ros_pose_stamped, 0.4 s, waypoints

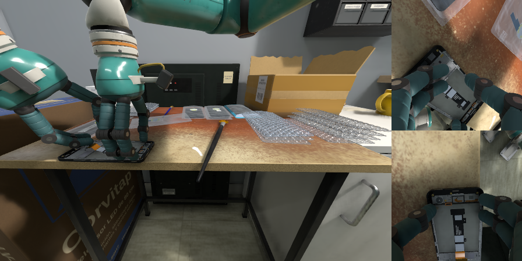R 402 -138 22, -1 -1 -100, -69 72 0, 53, tips 0 -34 146, 12 35 147, -12 35 147. L 482 -83 40, 11 -49 -86, 1 -87 50, 20, tips 0 19 145, 12 -18 146, -12 -18 147. Camera 156 -64 143, 67 -64 -38, -69 -72 0
right_pose: {position: {x: 0.4021, y: -0.1383, z: 0.0220}, orientation: {x: 0.373, y: -0.928, z: 0.003, w: 0.005}}
right_gripper: {position: 0.0526}
right_thumb: {thumb_x: 0.0000, thumb_y: -0.0344, thumb_z: 0.1456}
right_index: {index_x: 0.0115, index_y: 0.0352, index_z: 0.1472}
right_middle: {middle_x: -0.0115, middle_y: 0.0353, middle_z: 0.1470}
left_pose: {position: {x: 0.4824, y: -0.0833, z: 0.0396}, orientation: {x: 0.965, y: 0.021, z: 0.050, w: 0.256}}
left_gripper: {position: 0.0195}
left_thumb: {thumb_x: 0.0000, thumb_y: 0.0187, thumb_z: 0.1453}
left_index: {index_x: 0.0115, index_y: -0.0176, index_z: 0.1463}
left_middle: {middle_x: -0.0115, middle_y: -0.0183, middle_z: 0.1468}

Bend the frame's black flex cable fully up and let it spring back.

right_pose: {position: {x: 0.4024, y: -0.1381, z: 0.0219}, orientation: {x: 0.368, y: -0.930, z: -0.002, w: 0.003}}
right_gripper: {position: 0.0376}
right_thumb: {thumb_x: 0.0000, thumb_y: -0.0047, thumb_z: 0.1352}
right_index: {index_x: 0.0115, index_y: 0.0110, index_z: 0.1412}
right_middle: {middle_x: -0.0115, middle_y: 0.0121, middle_z: 0.1411}
left_pose: {position: {x: 0.4730, y: -0.0927, z: 0.0476}, orientation: {x: 0.964, y: 0.022, z: 0.048, w: 0.259}}
left_thumb: {thumb_x: 0.0000, thumb_y: 0.0187, thumb_z: 0.1454}
left_index: {index_x: 0.0115, index_y: -0.0179, index_z: 0.1464}
left_middle: {middle_x: -0.0115, middle_y: -0.0175, middle_z: 0.1467}
